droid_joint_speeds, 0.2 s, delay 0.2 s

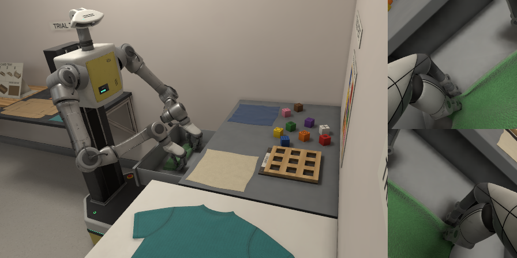R joints 25 28 -59 108 9 -81 64, 539 -80 672, -11 -1 -99, 99 9 -11, 3, tips 17 39 135, 25 56 136, 8 58 137, -11 52 132. L joints 23 29 -56 109 9 -80 61, 541 101 672, -11 1 -99, -99 9 11, 1, tips 17 -40 135, 26 -56 136, 4 -57 137, -11 -52 132. Torso joints 676. Base. Camera 1200 -1124 1528, -41 78 -47, 91 41 -11

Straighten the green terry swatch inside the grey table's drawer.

[-0.03, 0.02, 0.00, 0.18, -0.08, -0.13, 0.02, 1.00, 0.000, 0.000, 0.000, 0.000, 0.000, 0.000, 0.000, 0.000, 0.000, 0.000, 0.000, 0.000, -0.04, 0.04, 0.01, 0.19, -0.07, -0.10, 0.02, 1.00, 0.000, 0.000, 0.000, 0.000, 0.000, 0.000, 0.000, 0.000, 0.000, 0.000, 0.000, 0.000, 0.000, 0.000, 0.000, 0.00]
